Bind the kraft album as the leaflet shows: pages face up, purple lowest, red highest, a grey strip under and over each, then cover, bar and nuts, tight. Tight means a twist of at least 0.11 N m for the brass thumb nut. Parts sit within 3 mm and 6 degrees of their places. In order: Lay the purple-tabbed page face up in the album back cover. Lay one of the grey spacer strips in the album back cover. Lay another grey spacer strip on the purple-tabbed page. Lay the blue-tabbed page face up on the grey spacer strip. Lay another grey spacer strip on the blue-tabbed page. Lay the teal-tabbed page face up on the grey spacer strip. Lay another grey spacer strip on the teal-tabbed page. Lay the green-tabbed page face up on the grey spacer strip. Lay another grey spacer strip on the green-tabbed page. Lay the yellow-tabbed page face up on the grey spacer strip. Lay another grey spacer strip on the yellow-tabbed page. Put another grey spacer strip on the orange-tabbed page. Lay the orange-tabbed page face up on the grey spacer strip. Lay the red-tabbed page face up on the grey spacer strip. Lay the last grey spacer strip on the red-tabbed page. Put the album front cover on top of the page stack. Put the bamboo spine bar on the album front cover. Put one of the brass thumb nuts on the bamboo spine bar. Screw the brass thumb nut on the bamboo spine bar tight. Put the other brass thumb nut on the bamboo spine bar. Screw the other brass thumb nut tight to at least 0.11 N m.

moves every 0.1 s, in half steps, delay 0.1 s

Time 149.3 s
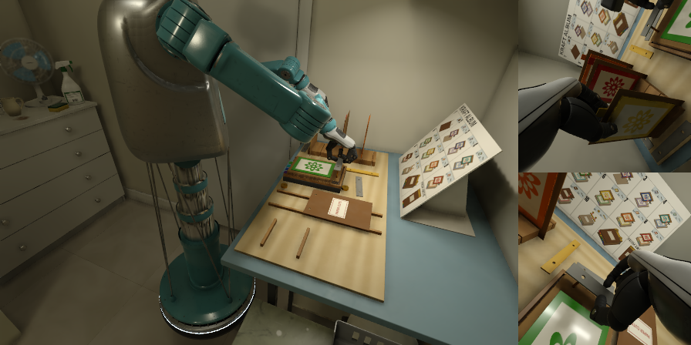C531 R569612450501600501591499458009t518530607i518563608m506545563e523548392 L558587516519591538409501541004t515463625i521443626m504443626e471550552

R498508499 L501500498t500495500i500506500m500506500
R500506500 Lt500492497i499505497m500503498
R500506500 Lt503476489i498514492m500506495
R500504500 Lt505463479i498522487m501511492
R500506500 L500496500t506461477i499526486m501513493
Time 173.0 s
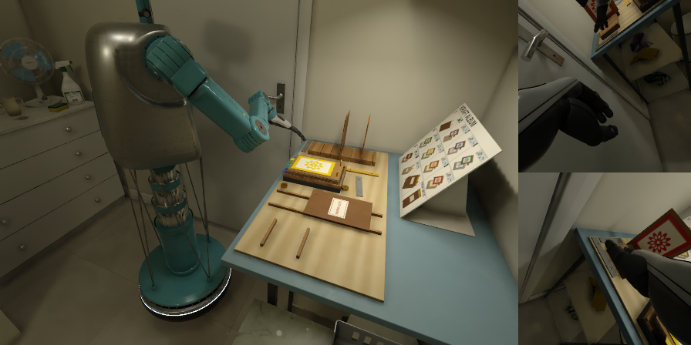C531 R523621517500600500599500511028t559603574i526642598m504650606e491580442 L458617559500600500400500500015t515468624i521438625m504438626e367574586

R500508500
R499520502
R499532502
R500538500
R500536500
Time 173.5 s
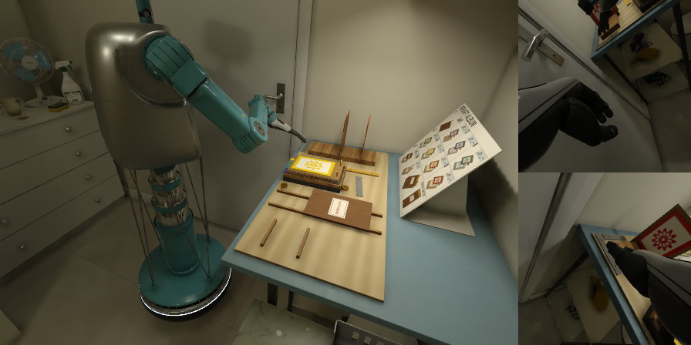C531 R523626518500600500599500511029t556604575i526643597m504653602e490580442 L458617559500600500400500500015t515468624i521438625m504438626e367574586

R498530499
R498520499
R500512500
R502510501
R500510500
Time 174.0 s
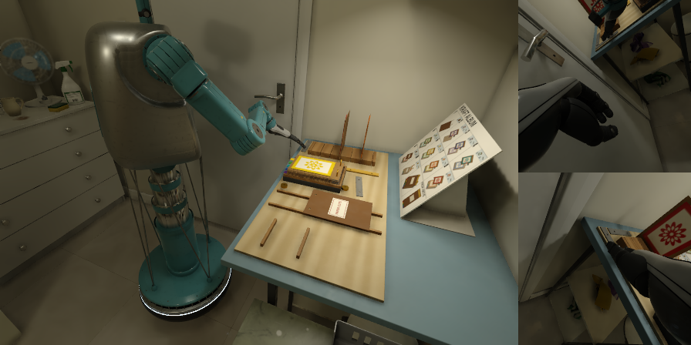C531 R523632518500600500599500510029t556604575i526643597m504653602e487582442 L458617559500600500400500500015t515468624i521438625m504438626e367574586

R500506500
R499504497
R498502495
R497502487
R497502480
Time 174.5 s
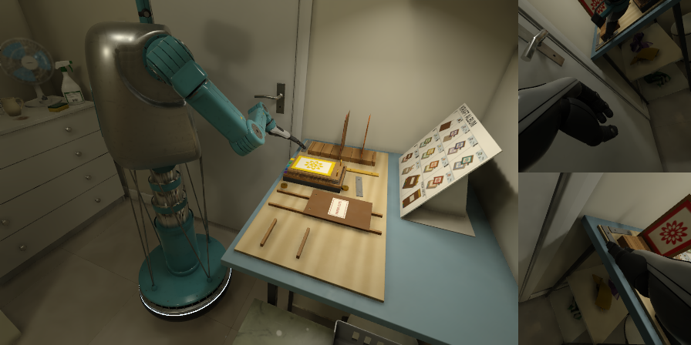C531 R523633517500600500599500511030t556604575i526643597m504654601e487582441 L458617559500600500400500500015t515468624i521438625m504438626e367574586

R494500472m500499502
R493500465
R491500460m499499502e506502458
R491502457m499496504
R487502455m499495505
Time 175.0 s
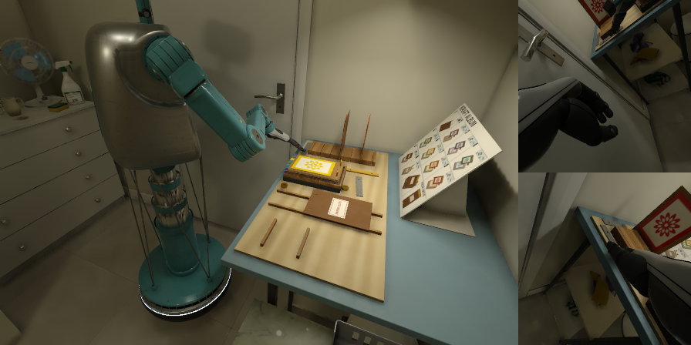C531 R521633509500600500599500511030t556604575i526643597m505654602e488583434 L458617559500600500400500500015t515468624i521438625m504438626e367574586

R485502454m499499501
R483504455m498500498
R483504458m497501498
R483504462m497501498
R486502470m498501497
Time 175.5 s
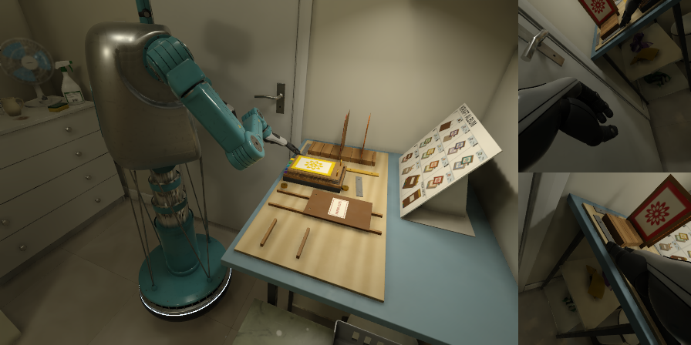C531 R517633497501600500599499511028t556604575i526643597m504651605e486584420 L458617559500600500400500500015t515468624i521438625m504438626e367574587

R490502479m498502497
R494502486m499502496
R496498494m499502496
R499492497m499502495
R500486500m499503494
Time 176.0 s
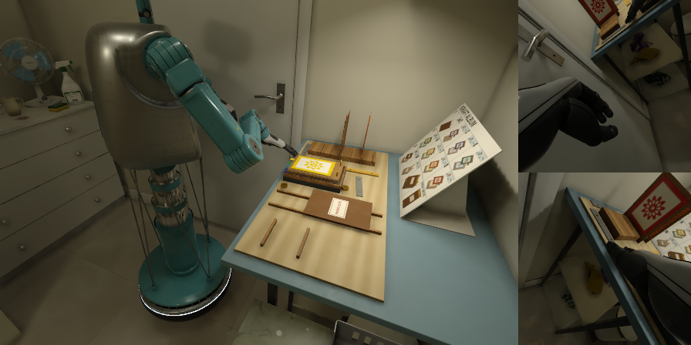C531 R515633493500600500599500511029t556604575i526643597m504652604e486584417 L458617559500600500400500500015t515468624i521438625m504438626e367574587

R500480500m500503495
R500470500m501500500
R502454501m501498503e515486501
R502452501m501498503e517486502
R500462500e513490502
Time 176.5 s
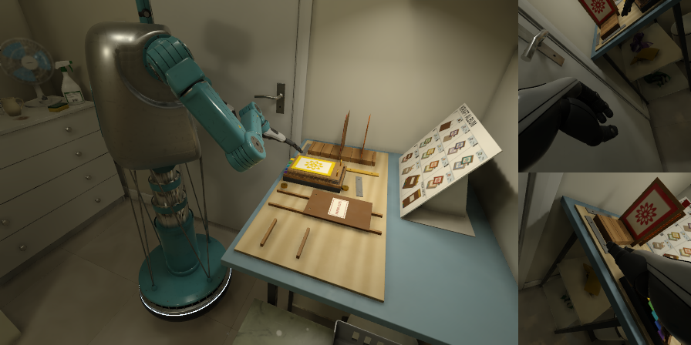C531 R515623493500600500599500511029t556604575i527643597m504653602e488582417 L458617559500600500400500500015t515468624i521438625m504438626e367574586

R498480499
R500492500
hold
hold
R503500508
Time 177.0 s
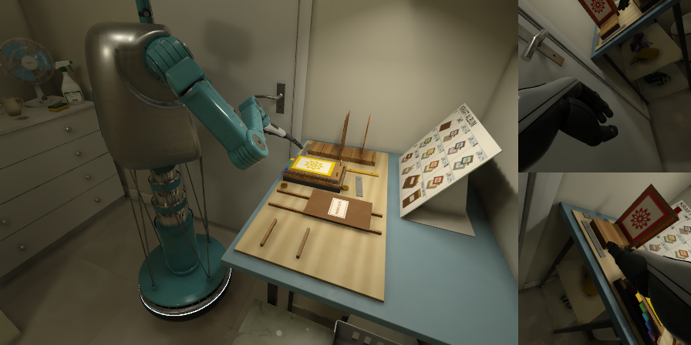C531 R515621493500600500599500511029t556604575i527643597m504653602e489581417 L458617559500600500400500500015t515468624i521438625m504438626e367574586

R507502517500498500500
R515506532500496500500
R524510546500494500500
R531512563500492500500
R537514577501490498500
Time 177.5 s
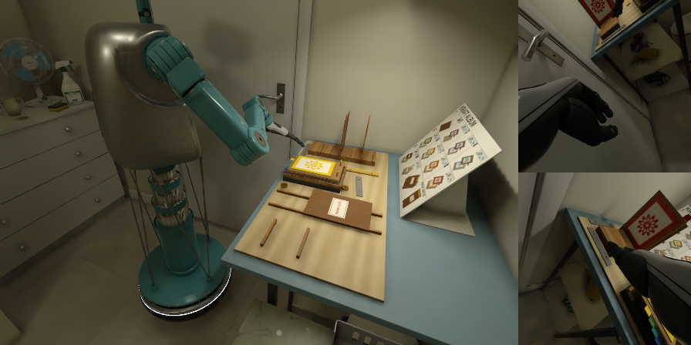C531 R520622503499600500599501514029t555604575i527643597m504653602e490581426 L458617559500600500400500500015t515468624i521438625m504438626e367574586

R542516589503488499500
R545518595503486499500e512480582
R545516593501486498500e512474582
R538518583501488498500
R525522556
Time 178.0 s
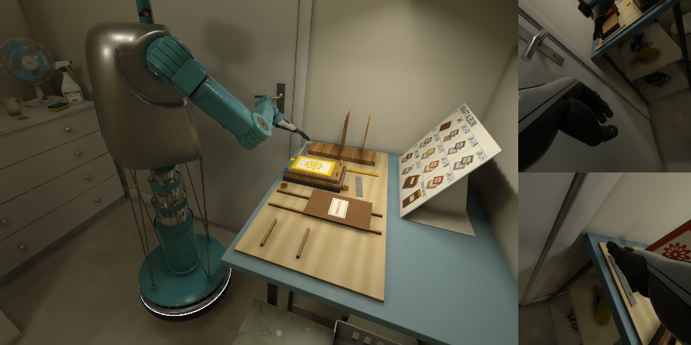C531 R531627526500600499597500525029t555604575i527643597m504653602e492576447 L458617559500600500400500500015t515468624i521438625m504438626e367574586

R514526530503496499500
R506524510
R501518503
R500512500
R501510498
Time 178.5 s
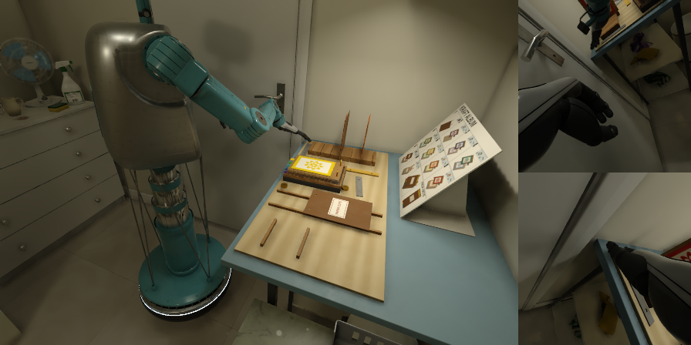C531 R532632530500600500596500527029t555604575i527643597m504653602e491576451 L458617559500600500400500500015t515468624i521438625m504438626e367574586

R499506497
R498502495
R495500488
R494500481
R490500477
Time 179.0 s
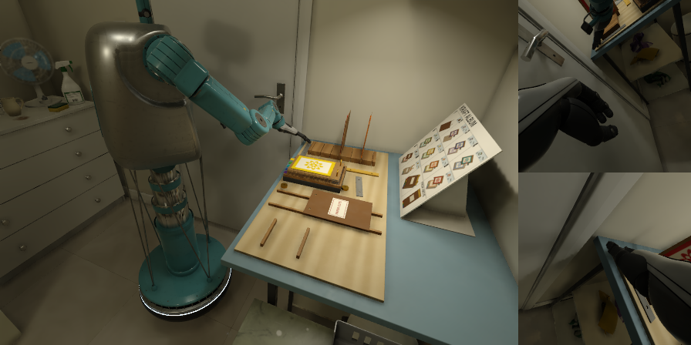C531 R532633528500600501596500527029t555604575i527643597m504653602e491577450 L458617559500600500400500500015t515468624i521438625m504438626e367574586

R488500471
R485500468
R487500464
R486500466
R487502469
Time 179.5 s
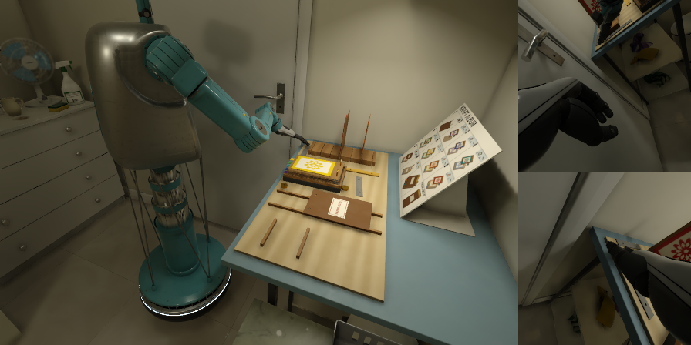C531 R529633520500600501596499527029t555604575i527643597m505653601e491580441 L458617559500600500400500500015t515468624i521438625m504438626e367574586

R490502472
R491500478
R494500486m499499501
R497500492
R501496498m499499502
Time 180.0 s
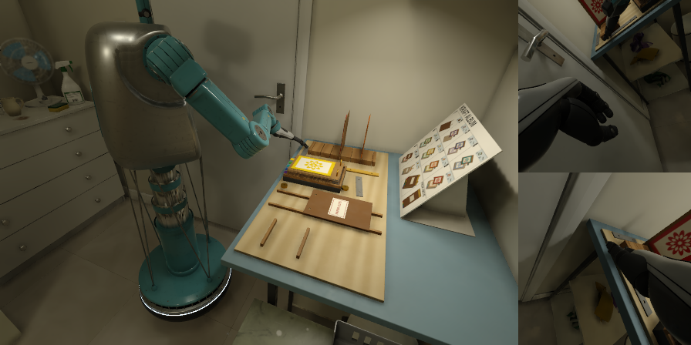C531 R526633514500600501596499527029t555604575i527643597m505653601e490581434 L458617559500600500400500500015t515468624i521438625m504438626e367574586

R501490503
R501486503e510490503
R499482502m500500499
R500472500
R500462500
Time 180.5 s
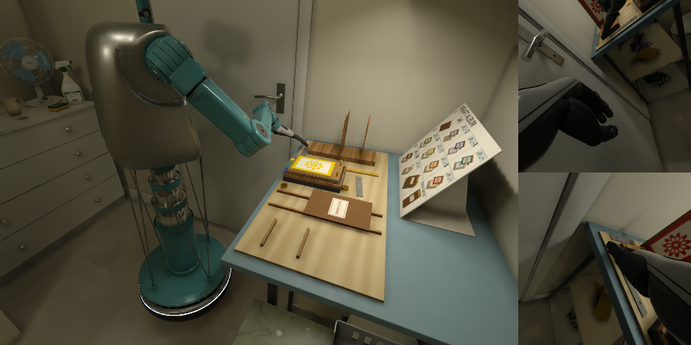C531 R526629515500600501596500527029t555604575i527643597m504652603e492580434 L458617559500600500400500500015t515468624i521438625m504438626e367574586

R502456501
R500456500
R500466500
R500480500
R500492500
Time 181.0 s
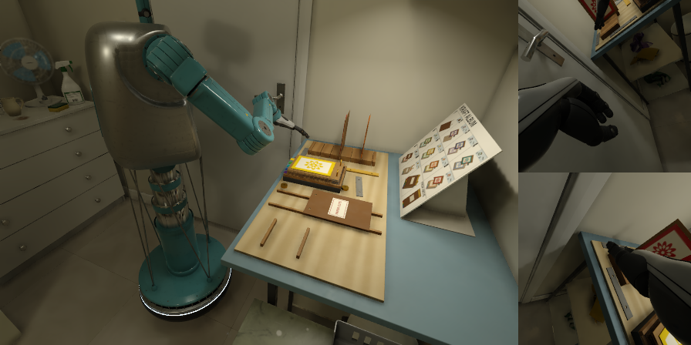C531 R526619515500600501596500527029t555604575i527643597m504653602e494578434 L458617559500600500400500500015t515468624i521438625m504438626e367574586

hold
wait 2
Rt511492504i498496505m500493508
Rt523467520i494485515m499455524
Rt514438538i491473522m500409509
Rt479416544i492473518m502406469
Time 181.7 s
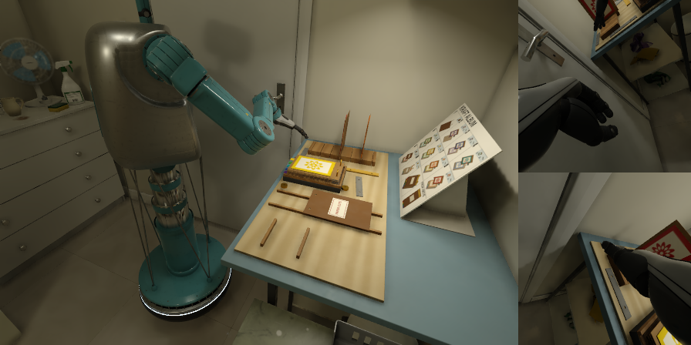C531 R526619515500600501596500527029t568593581i524638603m504638615e494578434 L458617559500600500400500500015t515468624i521438625m504438626e367574586

Rt441416529i495477512m503443449
Rt450445511
Rt468472498
hold
Rt494496498
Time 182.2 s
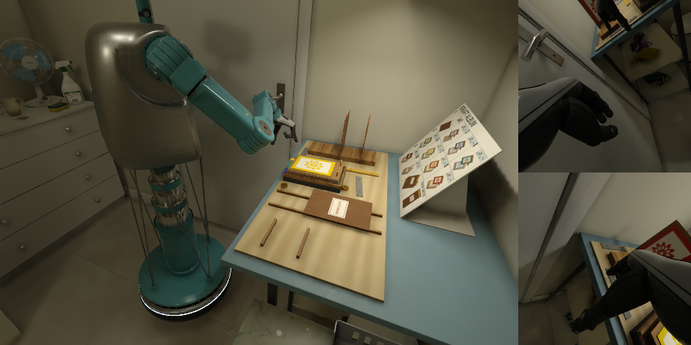C531 R526619515500600501596500527067t522492624i516604624m506544575e494578434 L458617559500600500400500500015t515468624i521438625m504438626e367574586

hold
Rt498499500
Rt499501501i500498501
Rt499513502i499493501
Rt500516500i499488500
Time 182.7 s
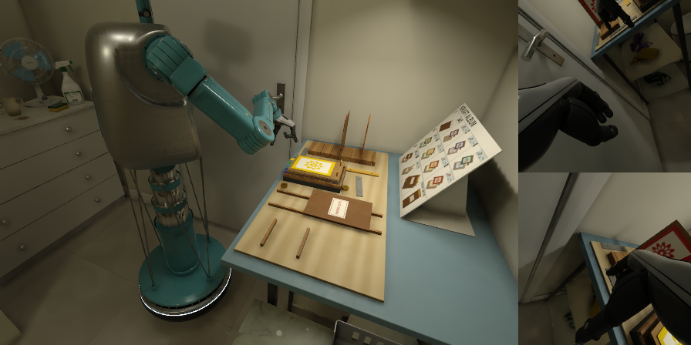C531 R526619515500600501596500527069t515489623i516602625m506544575e494578434 L458617559500600500400500500015t515468624i521438625m504438626e367574586

Rt500513499i500488497
Rt500508494i500489491
Rt501510488i501489484
Rt501510485i501490486
Rt501510488i501490492
